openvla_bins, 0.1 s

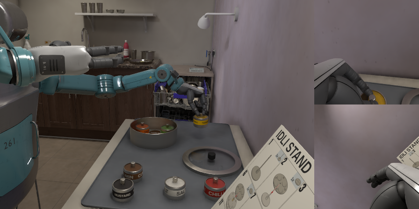R -135 -116 548, 24 -36 90, 97 17 -18, 96, tips 15 -12 123, 21 106 124, 4 106 125. L 175 32 1060, 22 92 -32, -92 9 -37, 2, tips 15 -33 124, 16 -57 125, 6 -44 69. Camera 456, 2 -96 -29

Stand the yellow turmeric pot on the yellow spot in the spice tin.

128 128 128 128 128 128 255 128 128 128 128 128 128 128 128 128 114 124 126 128 137 131 1 128 127 128 128 129 128 128 128 127
